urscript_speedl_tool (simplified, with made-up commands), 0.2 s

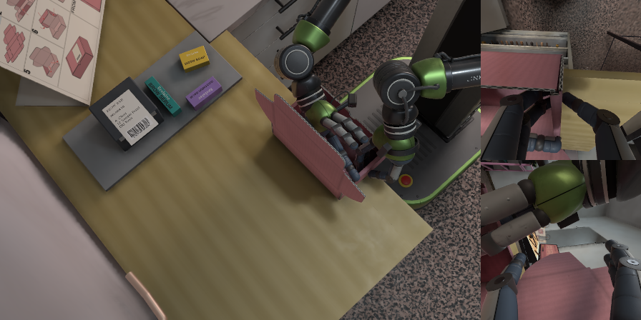R 139 974 312, 49 -19 -85, -6 -98 18, 122, tips 0 -65 149, 12 74 146, -12 74 147. L 185 1080 318, -30 93 -20, 61 3 -79, 6, tips 0 9 142, 12 -15 145, -12 -13 149. Base. Camera 1996, -8 95 31, 100 9 0

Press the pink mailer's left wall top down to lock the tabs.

right: speedl(in_tool([0.004, -0.011, -0.006, 0.00, 0.00, 0.00]), a=5)
right: rq_move(0)
right: set_thumb([0.000, -0.013, -0.005])
right: set_index([0.000, 0.000, 0.000])
right: set_middle([0.000, 0.000, 0.000])
left: speedl(in_tool([0.000, 0.000, 0.000, 0.00, 0.00, 0.00]), a=5)
left: rq_move(255)
left: set_thumb([0.000, 0.000, 0.000])
left: set_index([0.000, 0.000, 0.000])
left: set_middle([0.000, 0.000, 0.000])
set_base([0.000, 0.000, 0.00])
